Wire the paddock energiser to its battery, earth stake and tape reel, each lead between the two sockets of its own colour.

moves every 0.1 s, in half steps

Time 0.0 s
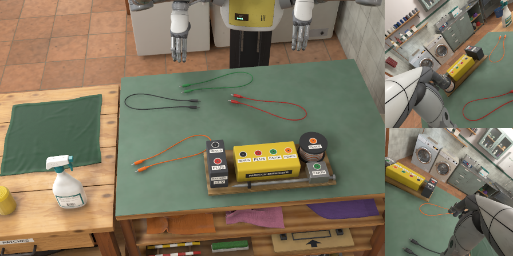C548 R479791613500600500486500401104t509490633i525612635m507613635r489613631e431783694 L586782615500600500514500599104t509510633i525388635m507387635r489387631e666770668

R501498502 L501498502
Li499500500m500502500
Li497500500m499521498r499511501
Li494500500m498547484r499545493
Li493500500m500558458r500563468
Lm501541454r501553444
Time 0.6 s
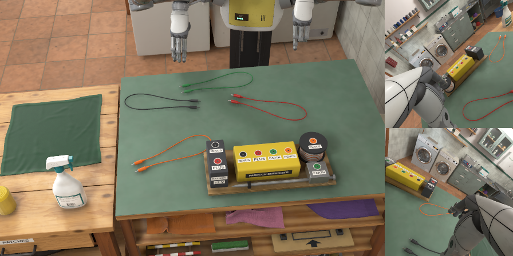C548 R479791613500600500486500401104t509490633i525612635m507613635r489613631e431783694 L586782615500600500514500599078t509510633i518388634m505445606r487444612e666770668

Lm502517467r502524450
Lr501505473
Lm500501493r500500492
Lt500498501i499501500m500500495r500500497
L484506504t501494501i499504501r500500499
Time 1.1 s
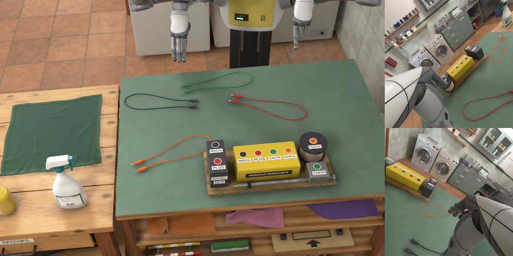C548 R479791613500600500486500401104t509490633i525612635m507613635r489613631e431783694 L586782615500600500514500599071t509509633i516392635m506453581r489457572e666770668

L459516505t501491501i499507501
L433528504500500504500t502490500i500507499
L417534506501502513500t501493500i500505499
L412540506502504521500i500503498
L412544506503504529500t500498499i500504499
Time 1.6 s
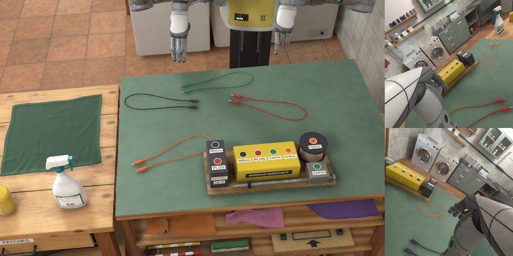C548 R479791613500600500486500401104t509490633i525612635m507613635r489613631e431783694 L566791616490600501516500599054t511498634i516402635m507453580r489457572e658773661

L420554505504504533500t501494499i500508496
L427564506504504537500t502491496i500510493e499560475
L442578505504506539500t502490492i500510490e514576480
L456590504502506540500t503490490i501509492e527592486
L473598502504506537500t502490492i501509495
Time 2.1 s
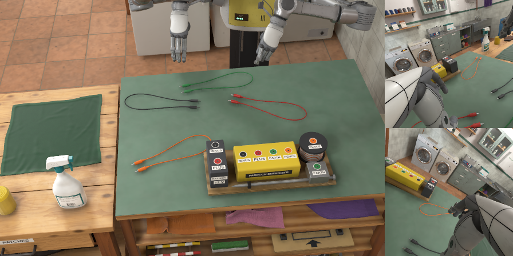C548 R479791613500600500486500401104t509490633i525612635m507613635r489613631e431783694 L549810617460592505519503598032t514484625i517418624m507453580r489457572e658789655

L485604501504504537500t502490495i501510498
L494606502502504533500t502492498i501510500
L496606501503504529500
L496598501502502521500t501497500i501505500
L495590504502502512500t500497500i500504500
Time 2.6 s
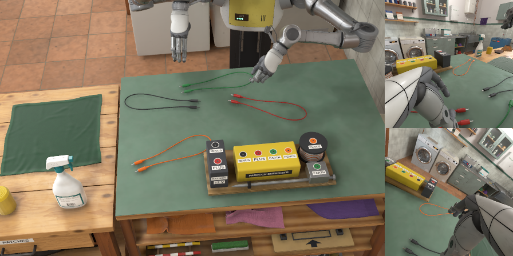C548 R479791613500600500486500401104t509490633i525612635m507613635r489613631e431783694 L546833617441580509521505598017t516474622i518429624m507453580r489457572e667817657

L497576503t500497500e503562507
L498562501t501496500e500542504
L499540503t501496500
L501518502t501496500
Li501504499r500500499
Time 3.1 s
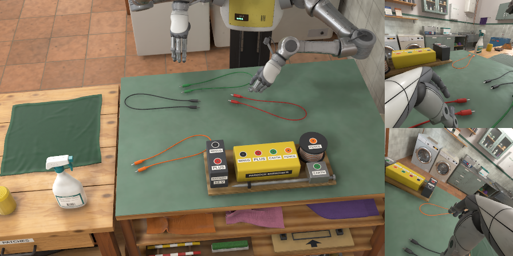C548 R479791613500600500486500401104t509490633i525612635m507613635r489613631e431783694 L545847617439579510522505597010t517468622i518431624m507453580r489457572e667827658

Lt500490497i502512495m500500498r500500497
Lt500500501i500501499m500500501r501500500
L501498502t500501501i499496501m500500501r500500501
hold
hold
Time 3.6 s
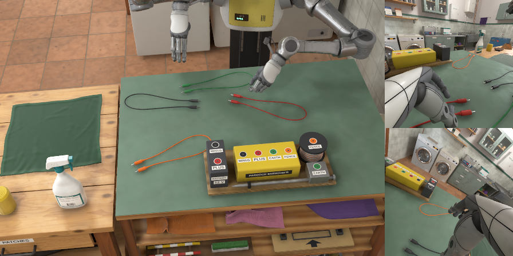C548 R479791613500600500486500401104t509490633i525612635m507613635r489613631e431783694 L545847617439579510522505597007t517467622i518433623m507453580r489457571e667827658

L501496504
hold
hold
hold
L476516505498508501500
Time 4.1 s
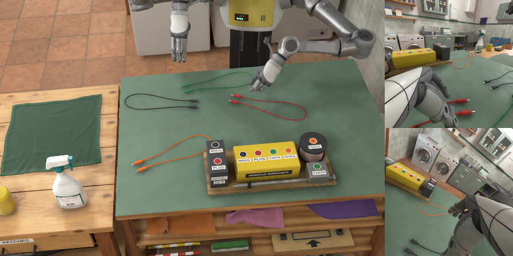C548 R479791613500600500486500401104t509490633i525612635m507613635r489613631e431783694 L545847617439579510522505597008t517467622i518432624m507453580r489457571e667827658

L454532509498516501500
L442544511500518500500
L449546511500516500500
R501498504 L465548509
L483544506499504503500
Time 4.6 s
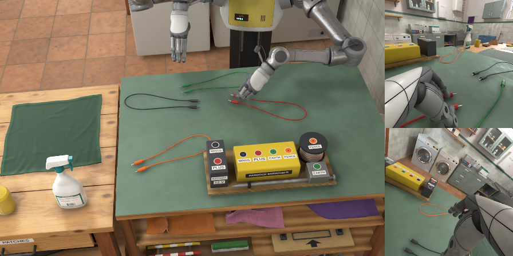C548 R479791613500600500486500401104t509490633i525612635m507613635r489613631e431783694 L534858619441579517534505594008t517467622i518432624m507453580r489457571e659835654

L495536504
L501524502
L501512502
hold
hold
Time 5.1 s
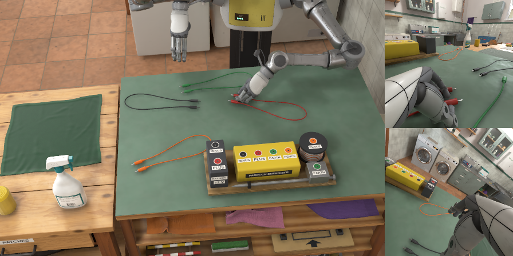C548 R479791614500600500486500401104t509490633i525612635m507613635r489613631e431783694 L533863620440578517535507594008t517467622i518432623m507453580r489457571e658840656

hold
Lt501496500i500503501
Lt501495500i500504501
Lt501495500i500504500
Lt501495500i501505500
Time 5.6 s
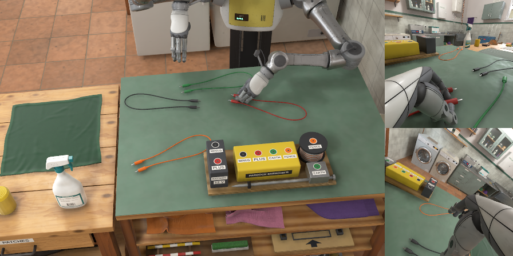C548 R479791613500600500486500401104t509490633i525612635m507613635r489613631e431783694 L533863619440578517535507594001t518462622i519437624m507453580r489457571e658840656

Lt500499500i500502500
Lt501493498i501506497m500500499r500500499
Lt501486494i502513492m500500496r500500497
Lt502481491i503518489
Lt502482492i504517491m500500497r500500497
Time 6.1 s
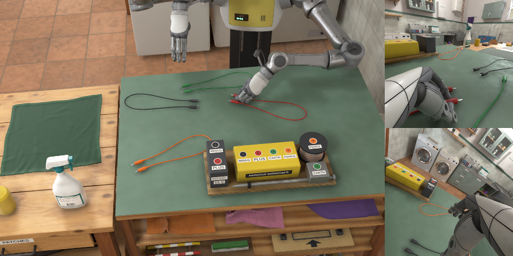C548 R479791613500600500486500401104t509490633i525612635m507613635r489613631e431783694 L533864619440578517535506594000t518460622i521439623m507453577r489457569e658840656

Lt501486495i502512494m500500497r500500497
Lt501492497i500507497m500500497r500500497
Lt500492497m500500497r500500497
Lt501492497m500500497r500499497
Lt501492497i501507497m500500497r500499497
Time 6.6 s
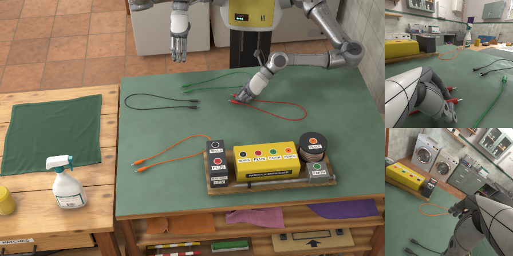C548 R479791613500600500486500401104t509490633i525612635m507613635r489613631e431783694 L533863619440578517535506594000t518461622i519439623m507453572r489456564e658840656

Lt500492497m500500497r500499497
L501490502e499486496
L501476502m500499498r500499498
L502456499
L502444495
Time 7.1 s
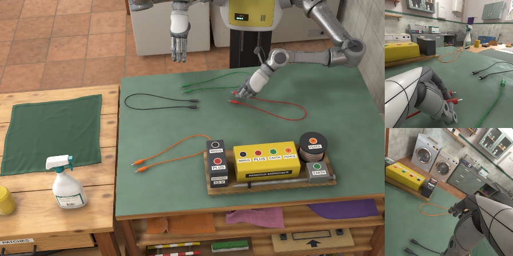C548 R479791613500600500486500401104t509490633i525612635m507613635r489613631e431783694 L533858619440578517535506594000t518461622i519438623m507452569r489455561e658836655

L502426489499500496500t500492497m500499499r500499499
L504412481495502493500
L502400478489506489500t501491497i502508497r500499500
L503396473485510482500t500492497i501507497e482396481
L502394471480510476500t500492497e475388486
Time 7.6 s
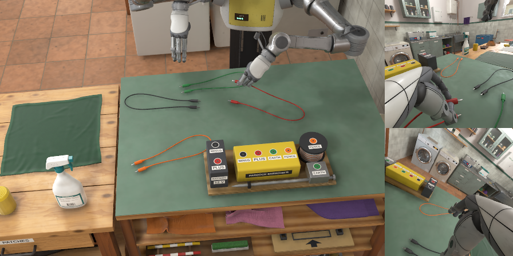C548 R479791613500600500486500401104t509490633i525612635m507613635r489613631e431783694 L534835613449585513540510591000t518461622i519438623m507451568r489454560e656816651

L502398471477512474500t501491497i501508496
L501404470475512473500t501489496i502510495
L502414465475512473500t501490496i502509496
L502422461475512473500t501489495i502510495
L504430455475512473500t501487495i502512494
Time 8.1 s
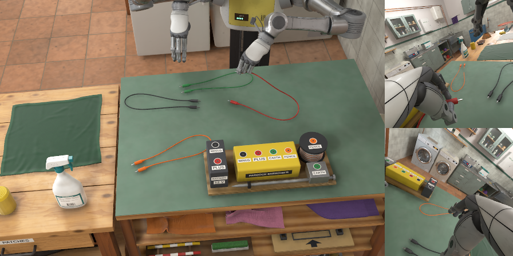C548 R479791613500600500486500401104t509490633i525612635m507613635r489613631e431783694 L535813603471596498553518583000t518461622i519439623m507451568r489453560e648793649

L506438448475512473500t501485494i502513493
L506448444475512473500t502483493i503515492
L505458440477512474500t502481492i503517491
L507464435475512475500t502482492e456470497
L508472433475512473500t502481492i499518490e456474497
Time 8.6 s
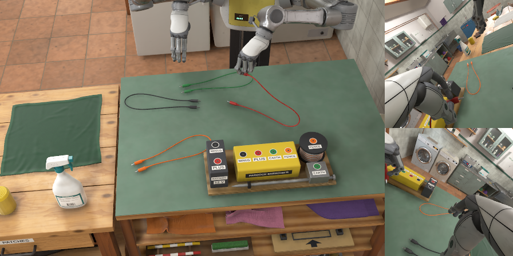C548 R479791613500600500486500401104t509490633i525612635m507613635r489613631e431783694 L537802586493598480566520572000t518459622i523439624m507451568r489453560e637782649

L508478433475512473500t502481492
L508484433475512473500t503481491i500519488
L509490428473512474500
L510496425473512474500
L510500425475512473500
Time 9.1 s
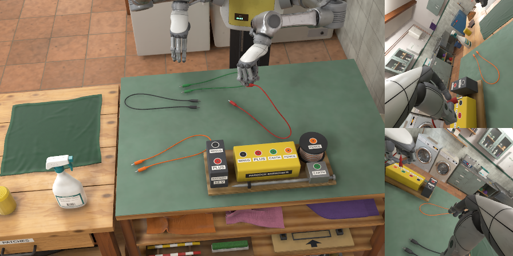C548 R479791613500600500486500401104t509490633i525612635m507613635r489613631e431783694 L539798566513590459578516560000t518460623i519438624m507451568r489453560e626779648

L511504423475512473500
L510508421473514474500
L512512418473514474500e450518493
L514518413474512476500e443522492
L515528411475512475500e437532492
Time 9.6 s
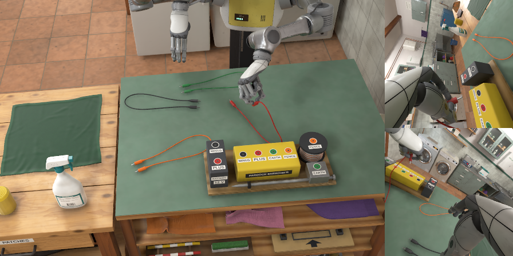C548 R479791613500600500486500401104t509490633i525612635m507613635r489613631e431783694 L543801544526575439587508548000t518460623i519438624m507451568r489453560e614782646

L514540409475512475500
L512558418479510478500
L509578434484508485500
L510588453488504492500
L510590470
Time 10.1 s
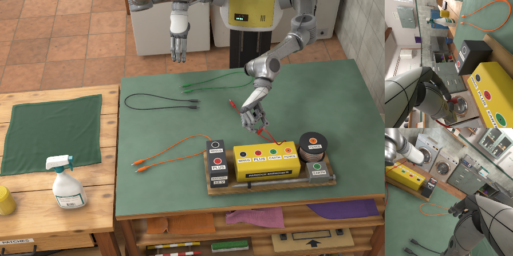C548 R479791613500600500486500401104t509490633i525612635m507613635r489613631e431783694 L545817525532562428591501541000t518460623i519438624m507451568r489453560e600794644

L508580482
L503568490t503483492i503517490
L503552497t502489495i502512494
L503542503t502491496i501509495
L504524505i499509495
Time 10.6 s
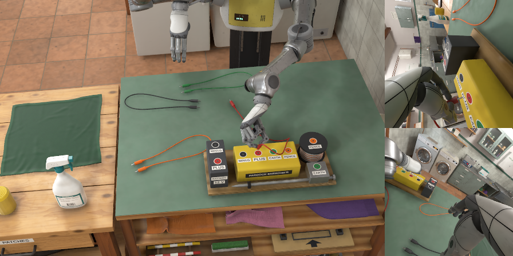C548 R479791613500600500486500401104t509490633i525612635m507613635r489613631e431783694 L545832522532562428591501541000t518460622i520438624m507451568r489453560e598805643

L507512506
hold
hold
hold
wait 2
L505496509
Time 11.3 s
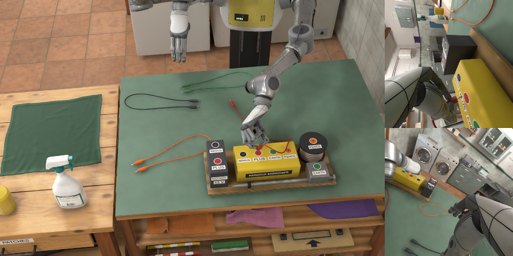C548 R479791613500600500486500401104t509490633i525612635m507613635r489613631e431783694 L545833522532562428591501541000t518460623i519438624m507451568r489453560e598806643

L506496510
hold
hold
hold
hold
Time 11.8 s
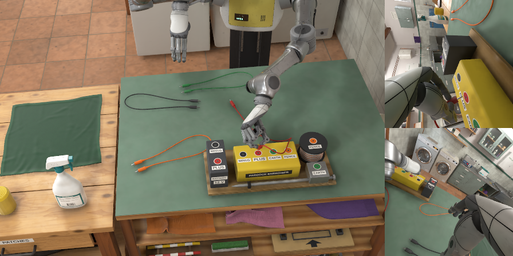C548 R479791613500600500486500401104t509490633i525612635m507613635r489613631e431783694 L546833523532562428591501541000t518460622i519438624m507451568r489453560e600806643

hold
hold
hold
L502500506492500495500e500506500
L500502506484500487500
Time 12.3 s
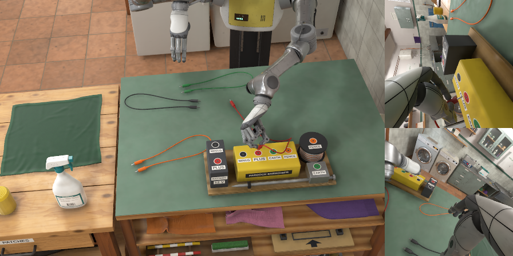C548 R479791613500600500486500401104t509490633i525612635m507613635r489613631e431783694 L546833523534558426591501542000t518460622i519438624m507451568r489453560e601806643

L498504507478500483500
L498504507478500481500
L500506506478500481500i502510494
L500506504478500483500t502491497i502509495
L500502504485502489500
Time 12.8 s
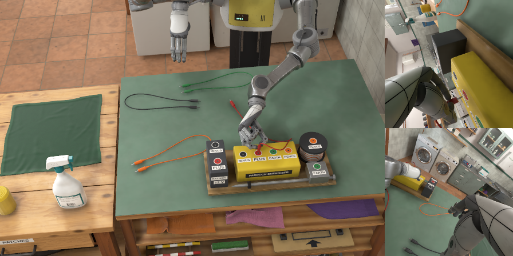C548 R479791613500600500486500401104t509490633i525612635m507613635r489613631e431783694 L545833523541537417590494542000t518460623i519438624m507451568r489453560e604810642

hold
hold
hold
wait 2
L503500501
hold
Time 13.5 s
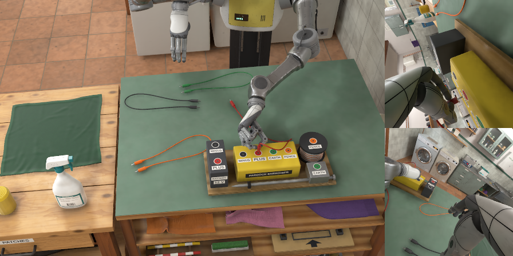C548 R479791613500600500486500401104t509490633i525612635m507613635r489613631e431783694 L545833523541536416591493542000t518460623i519438624m507451568r489453560e604811642

hold
hold
hold
L502500506
L503502507
L502504506
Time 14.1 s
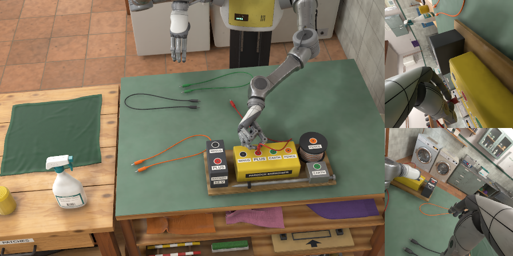C548 R479791613500600500486500401104t509490633i525612635m507613635r489613631e431783694 L545834523541536416591493542000t518460623i519438624m507451568r489453560e604811642

L503504503
L503506503
L504506505
L502506506
L501508504t502489495i501511494
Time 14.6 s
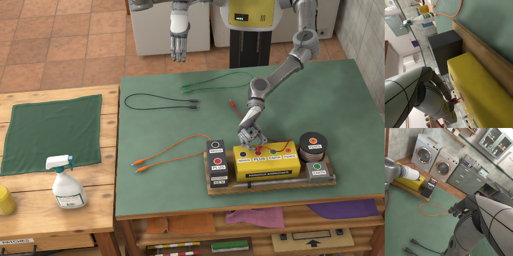C548 R479791614500600500486500401104t509490633i525612635m507613635r489613631e431783694 L545836523541536416591493542000t518457622i520442622m507451568r489453560e604812642

Lt502487494i502512493
L503500503t500493497i501507497
Lt500491497i501508497
Lt499501502i499498503m500502513r500503511
Lt500499502i500501503
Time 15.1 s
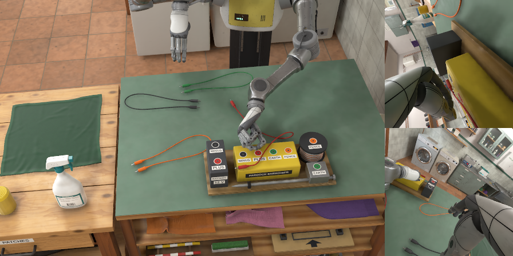C548 R479791613500600500486500401104t509490633i525612635m507613635r489613631e431783694 L545837523541536416591493542000t519455621i520443622m507452570r489455563e604813642

Lt500496499i500503499m500501509r500502508
Lt501487494i502513493m500499499r500500499
Lt501488495i502511494m500500496r500500497
L502490506t501491496i502508495m500500498
L502476506t500500499i500499499m500501501r500500501
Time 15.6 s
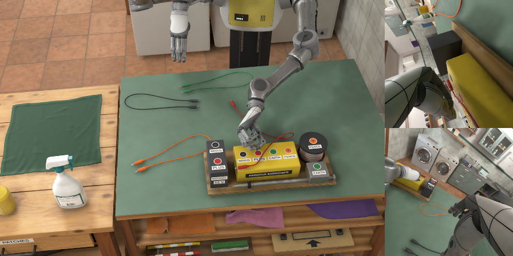C548 R479791613500600500486500401104t509490633i525612635m507613635r489613631e431783694 L545836524541536416591493542000t519455622i520444623m507453576r489457568e604813642

L501460508t498510500i499490500m499500502r500500503
L498446511t498513501i498487501m499500502r500500503
L495434519t498511501m500500502r500500502
L495424526t499505500m500500502
L491418531
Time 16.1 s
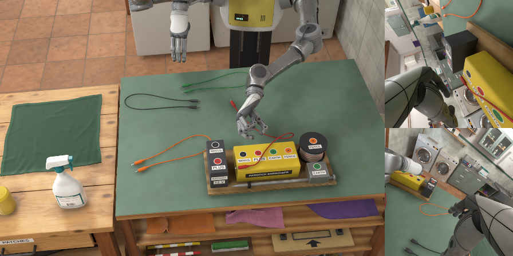C548 R479791613500600500486500401104t509490633i525612635m507613635r489613631e431783694 L543820527541536416591493541009t517467622i518430624m507453580r489457571e606804642

L488416535
L487422533e495450508
L488432530
L494450524
L499476513
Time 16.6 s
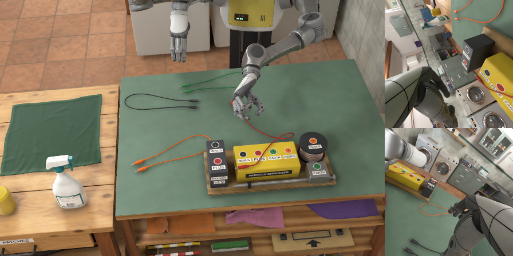C548 R479791614500600500486500401104t509490633i525612635m507613635r489613631e431783694 L540804534541536416591493542009t517467622i518430624m507453580r489457571e608792644

Lt500499500
hold
hold
hold
L503498503
L523498498504494511500
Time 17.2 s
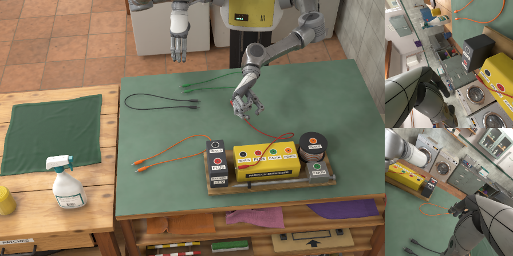C548 R479791613500600500486500401104t509490633i525612635m507613635r489613631e431783694 L540804534541536416591494542008t517467622i518430624m507453580r489457571e607792644

L571496484518478536500
L636498469535458570500e546502497
L693500467550438603500e572500498
L724500481559424627500e596502504
L725494500564420638500e606502513
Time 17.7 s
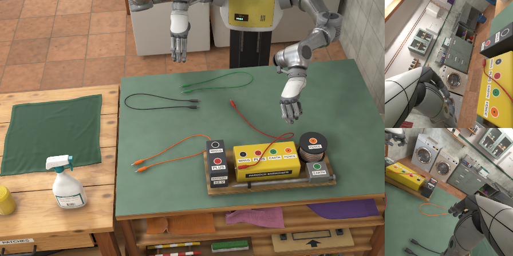C548 R479791613500600500486500401104t509490633i525612635m507613635r489613631e431783694 L580807529518589459547529583008t517467622i518430624m507453580r489457571e624792644

L706484518562424639500e605502518
L677470531558434630500e591500521
L638464535548448608500e572502520
L593464531534466577500e547498516
L548478520518482542500
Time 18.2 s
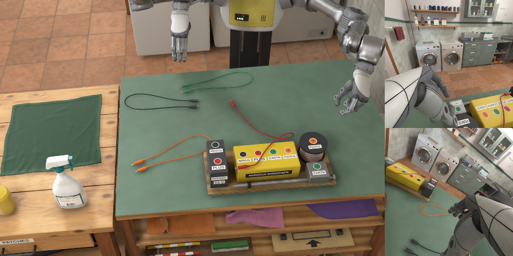C548 R479790613500600500486500401104t509490633i525612635m507613635r489613631e431783694 L614799537441580489484502599008t517467622i518430624m507453580r489457571e649792650

L514490509
hold
hold
L500498504
hold
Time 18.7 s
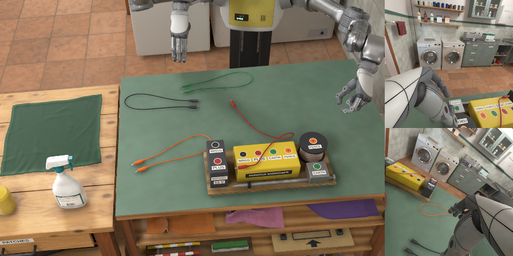C548 R479791613500600500486500401104t509490633i525612635m507613635r489613631e431783694 L615799537439579489482500598008t517467622i518430624m507453580r489457571e650792651

hold
L498498505
L496498506
hold
hold
hold
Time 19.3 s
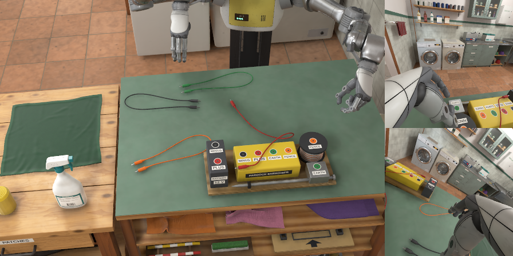C548 R479791613500600500486500401104t509490633i525612635m507613635r489613631e431783694 L614799537440579489482500598008t517467622i518430624m507453580r489457571e651792651

B502496500
B507488500
B513477500
B518467500
B523458500
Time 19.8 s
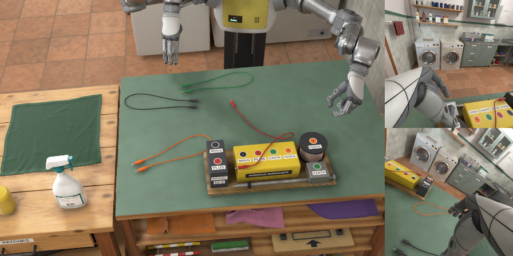C548 R468791609500600500486500401104t509490633i525612635m507613635r489613631e422783690 L603799533439579489483500598008t517467622i518430624m507453580r489457571e641792647

B527451501
B530446501
B532442501
B534439500
B534439500
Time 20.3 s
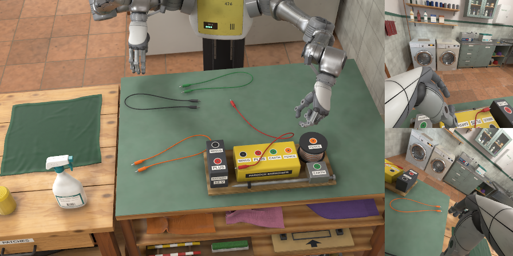C548 R437791597500600500486500401104t509490633i525612635m507613635r489613631e393783679 L573799521439579489482500598008t517467622i518430624m507453580r489457571e612792636

B532441500
B530445500
B527451500
B523458500
B518467500
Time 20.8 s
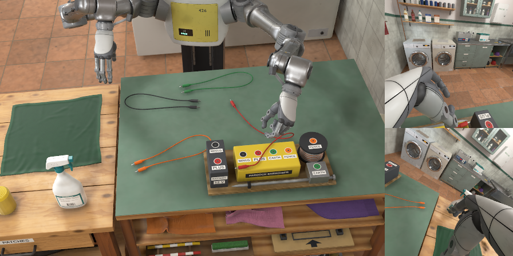C548 R409791587500600500486500401104t509490633i525612635m507613635r489613631e364783668 L545799511440579489482500598008t517467622i518430624m507453580r489457571e584792625

B513477500
B507488500
hold
hold
hold
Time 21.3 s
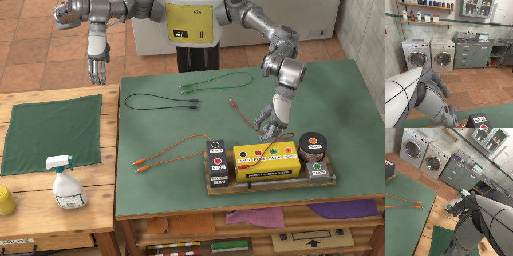C548 R406790585500600500486500401104t509490633i525612635m507613635r489613631e357783665 L541799509439579489482500598008t517467622i518430624m507453580r489457571e577792623

hold
hold
hold
hold
hold
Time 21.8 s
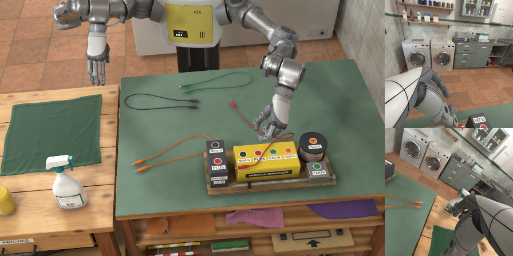C548 R405791585500600500486500401104t509490633i525612635m507613635r489613631e357783665 L540799509440579489482500598008t517467622i518430624m507453580r489457571e577792623

hold
hold
L501524504
L503550503
L506572504
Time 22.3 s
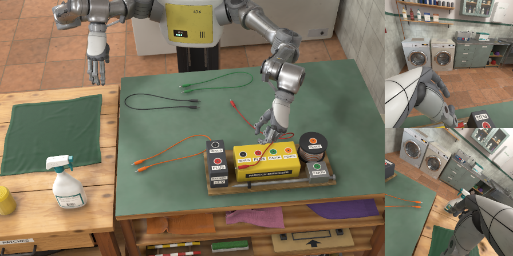C548 R405791585500600500486500401104t509490633i525612635m507613635r489613631e357783665 L541804509440579489482500598008t517467622i518430624m507453580r489457571e579796623

L506578504
L506576504
L503568503
L501558504
L501546504
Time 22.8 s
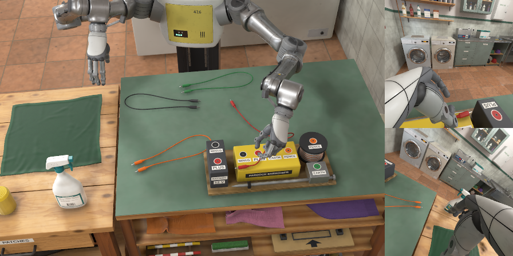C548 R405791585500600500486500401104t509490633i525612635m507613635r489613631e357783665 L542824509440579489482500598008t517467622i518430624m507453580r489457571e586807625

L501526504e500508500
Le496500500
hold
hold
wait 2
L501498502
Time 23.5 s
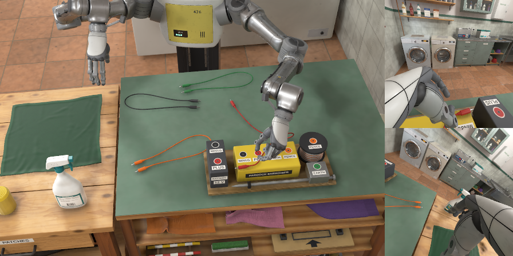C548 R405791585500600500486500401104t509490633i525612635m507613635r489613631e357783665 L542826509440579489482500598008t517467622i518430624m507453580r489457571e587808625

L498498501
hold
L499498503
hold
hold
L477514500500498500500
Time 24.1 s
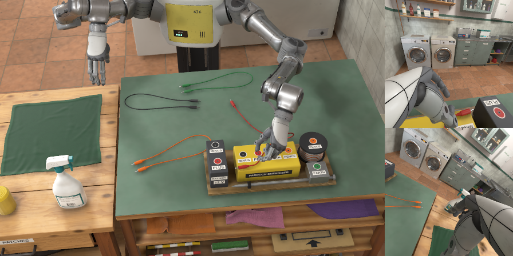C548 R405791585500600500486500401104t509490633i525612635m507613635r489613631e357783665 L542826509440579489482500598008t517467622i518430624m507453580r489457571e586808625

L454532496
L442544494
L449546496
L465544498
L484542502
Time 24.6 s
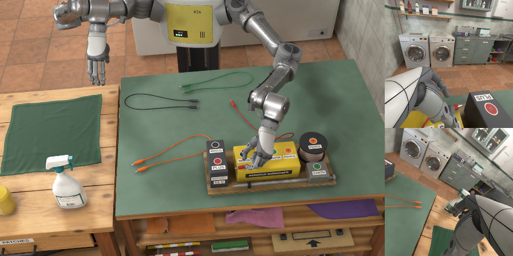C548 R405791585500600500486500401104t509490633i525612635m507613635r489613631e357783665 L531835507440579489481500598008t517467622i518430624m507453580r489457571e582814623

L494534502
L499524503
L501512502
hold
hold
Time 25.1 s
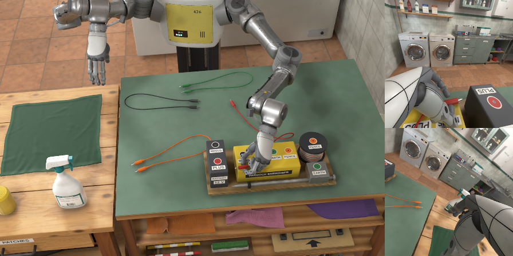C548 R405791585500600500486500401104t509490633i525612635m507613635r489613631e357783665 L530842507440579489481500598008t517466622i518430624m507453580r489457571e582817623

Lt500499500
Lt500496500i500504500
L500498504
Lt501496500
Lt501496501i501504500
Lt501496500i500500499
